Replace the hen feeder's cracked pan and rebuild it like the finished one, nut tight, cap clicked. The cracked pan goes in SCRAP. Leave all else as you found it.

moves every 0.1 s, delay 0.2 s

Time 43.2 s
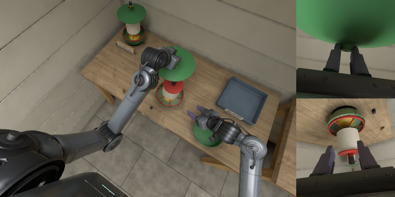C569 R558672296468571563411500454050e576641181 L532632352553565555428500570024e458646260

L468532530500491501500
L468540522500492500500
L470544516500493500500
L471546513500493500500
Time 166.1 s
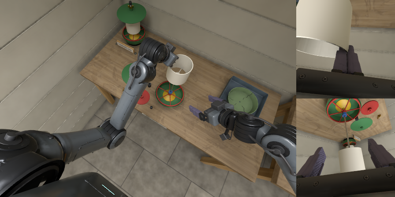C569 R558644296468571563411500455094e611602185 L530632348550574545433500574006e462644263

L499511500
L500507500
L501504501
L500502501
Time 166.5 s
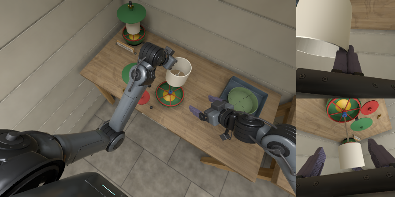C569 R558644296468571563411500455094e611602185 L530637348550574545433500574006e460645260

L499501500
L499500499
L500500499
L500502500
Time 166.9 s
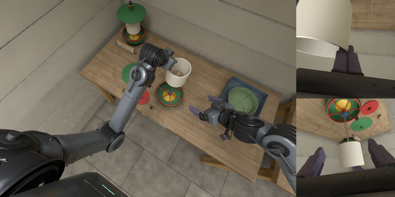C569 R558644296468571563411500455094e611602185 L530638349550574545433500574006e460645260

L500504500
L500503500
hold
hold
